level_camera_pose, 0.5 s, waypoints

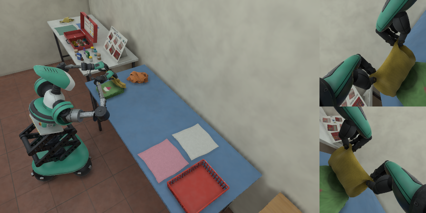R -342 1197 1574, 51 74 44, 23 -60 77, 0, tips 22 37 124, 21 54 127, 5 47 126, -12 47 122, -28 49 109. L -429 1195 1679, 50 75 44, -79 61 -13, 2, tips 9 -33 123, 22 -49 125, 3 -51 127, -13 -48 122, -28 -49 109. Base. Camera 1395, 5 70 71, 100 -7 0
R414799644551574544523440577000t500500500i500500500m500500500r500500500l500500500 L393799670550575544421561487002t500500500i500500500m500500500r500500500l500500500 B500500500

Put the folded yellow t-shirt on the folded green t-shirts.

R408807638551574544522439576000t498537480i497472486m501489494r500501500l500501500 L387806664551574545422561488000t510461480i496523488m502516491r500501499l500499500
